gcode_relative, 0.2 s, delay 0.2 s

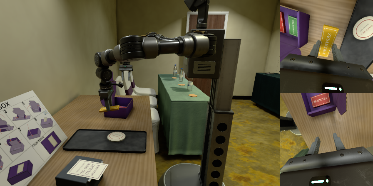R 597 -227 1027, -2 26 -97, 100 -1 -2, 44. L 579 263 950, -4 -20 -98, -4 98 -20, 39. Base. Camera 246 1196 1299, 15 -95 -26, -99 -16 1

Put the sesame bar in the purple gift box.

T2 G91 G1 X-2.8 Y-53.5 Z0.9 A2.7 B-2.6 C-0.3 S31.4
